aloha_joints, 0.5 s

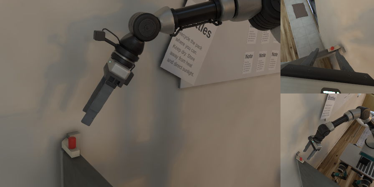R joints -33 43 33 68 -26 44 5, 467 587 1134, 25 44 -86, 87 -49 0, 74. Torso joints 261. Camera -159 917 1392, 75 -61 -27, -62 -79 5
[-0.571, 0.759, 0.573, 1.193, -0.447, 0.772, 0.087, 0.58, 0.261]

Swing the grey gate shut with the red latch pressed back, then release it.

[-0.554, 0.703, 0.590, 1.218, -0.424, 0.808, 0.083, 0.58, 0.261]
